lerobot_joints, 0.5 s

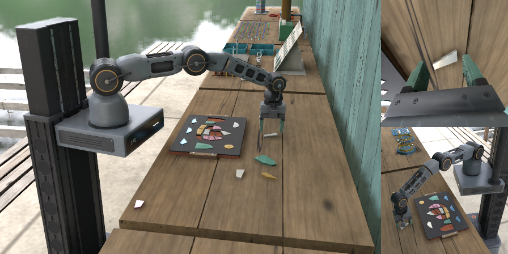R joints -36 77 38 0 65 -71, 569 373 857, -1 0 -100, 96 29 -1, 67. Torso joints 554. Base. Camera 884 -1188 1506, -36 85 -38, 92 39 -2
{"j1.pos": -36.2, "j2.pos": 76.7, "j3.pos": 38.3, "j4.pos": 0.1, "j5.pos": 65.5, "j6.pos": -70.6, "grip.pos": 71, "t1.pos": 553.8, "forward.pos": 0.0, "left.pos": 0.0, "turn_left.pos": 0.0}

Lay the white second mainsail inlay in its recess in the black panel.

{"j1.pos": -36.2, "j2.pos": 79.3, "j3.pos": 36.7, "j4.pos": 0.1, "j5.pos": 64.6, "j6.pos": -70.6, "grip.pos": 65, "t1.pos": 553.8, "forward.pos": -0.1, "left.pos": 0.0, "turn_left.pos": 0.0}
